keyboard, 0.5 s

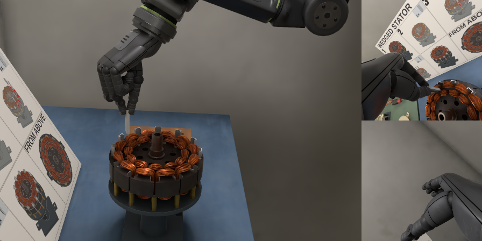R -156 183 996, -63 -12 -77, -77 -5 64, 81, tips 13 -10 103, 18 89 104, 3 90 105, -11 90 102, -24 88 86. L -64 343 690, 12 98 -15, 94 -7 34, 0, tips 12 -31 105, 15 -41 105, 5 -37 55, -8 -34 50, -18 -34 45. Base. Camera 572, 3 46 89, 100 -6 0

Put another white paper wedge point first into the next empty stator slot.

L> a4 f21 s19 k1 q4 j2
